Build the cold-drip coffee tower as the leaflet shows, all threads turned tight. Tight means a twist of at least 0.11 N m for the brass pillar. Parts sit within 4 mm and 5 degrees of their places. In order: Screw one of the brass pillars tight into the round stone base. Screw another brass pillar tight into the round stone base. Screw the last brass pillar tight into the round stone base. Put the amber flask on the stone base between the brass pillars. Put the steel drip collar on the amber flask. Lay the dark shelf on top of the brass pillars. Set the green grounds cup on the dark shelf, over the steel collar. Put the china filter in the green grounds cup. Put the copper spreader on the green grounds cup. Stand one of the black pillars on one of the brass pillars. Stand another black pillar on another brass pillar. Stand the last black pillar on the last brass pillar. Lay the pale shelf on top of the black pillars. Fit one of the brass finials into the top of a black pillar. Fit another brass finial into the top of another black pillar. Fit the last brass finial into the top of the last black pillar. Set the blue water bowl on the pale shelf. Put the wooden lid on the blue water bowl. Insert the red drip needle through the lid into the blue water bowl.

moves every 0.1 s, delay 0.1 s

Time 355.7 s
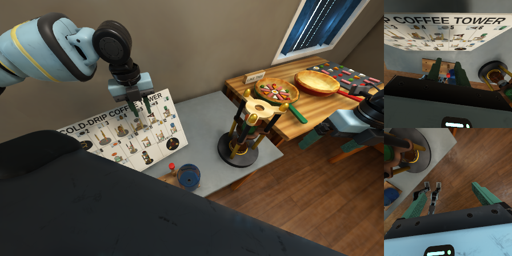C552 R586587297501600499600499496110e630532234 L455581331500600500592500538033e382533306 E520552

R441516496500494500500e484500532
R441516496500494501500e481502534
R441516496500494501500e476503537
R442516496500494500500e472504538
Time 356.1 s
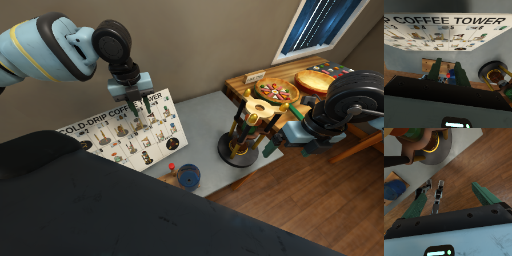C552 R560594295500600500600500505110e622533249 L455581330500600500592500538033e382533306 E520552

R441516496500493500500e468505539
R441516496500493501500e464506538
R442516496500494501500
R442515497500494500500
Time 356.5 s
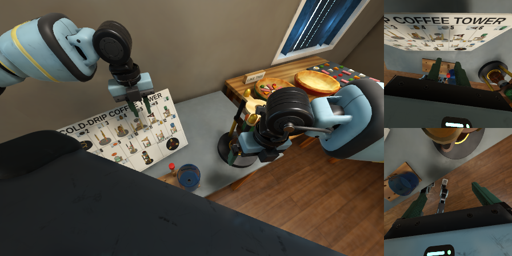C552 R537600293500600499599500513110e606535266 L455581330500600500592500538033e382533306 E520552

R442516496500494500500
R442516496500494501500
R442516497500494501500
R447518497500494500500
